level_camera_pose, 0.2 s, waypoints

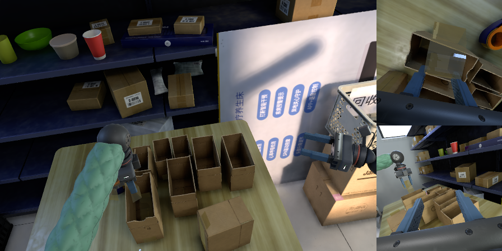R 310 640 553, -92 0 40, 40 0 92, 61. L -250 722 500, 0 100 0, -32 0 95, 48. Camera 979, -6 69 72, 100 9 0
R577660388408500540540500592061 L438680375500600500468500595048

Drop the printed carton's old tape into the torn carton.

L437681376500600500459500591038
